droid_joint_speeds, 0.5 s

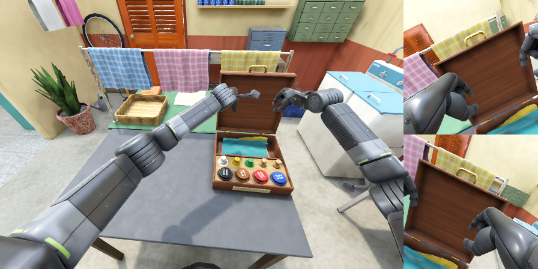R joints 63 38 -45 70 54 -45 24, 708 -272 1092, 37 28 -89, 93 -1 38, 11, tips 15 28 124, 15 65 125, 7 43 74, -10 40 66, -21 39 59. L joints 72 -4 -58 53 19 -52 57, 706 -94 1087, 36 -27 -89, -93 2 -38, 10, tips 15 -29 124, 15 -64 125, 6 -43 74, -10 -40 66, -21 -39 59. Torso joints 374. Base. Head 5 42. Camera 79 4 1473, 74 7 -67, 9 -100 0

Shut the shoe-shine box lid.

[0.02, 0.00, 0.01, 0.09, -0.13, 0.00, 0.10, 0.87, 0.000, 0.000, 0.000, 0.000, 0.000, 0.000, 0.000, 0.000, 0.000, 0.000, 0.000, 0.000, 0.000, 0.000, 0.000, -0.12, 0.41, -0.09, 0.71, 0.08, -0.24, 0.13, 0.89, 0.000, 0.000, 0.000, 0.000, 0.000, 0.000, 0.000, 0.000, 0.000, 0.000, 0.000, 0.000, 0.000, 0.000, 0.000, 0.000, 0.000, 0.000, 0.000, 0.00, 0.00]
